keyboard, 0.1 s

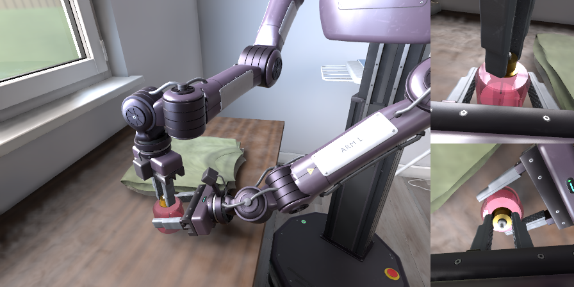R -135 366 424, 0 100 0, 71 0 -70, 25. L -141 408 426, -93 25 25, 26 0 97, 67. Base. Camera 449, -3 49 87, 100 7 0

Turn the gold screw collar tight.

R> z15 L> x10
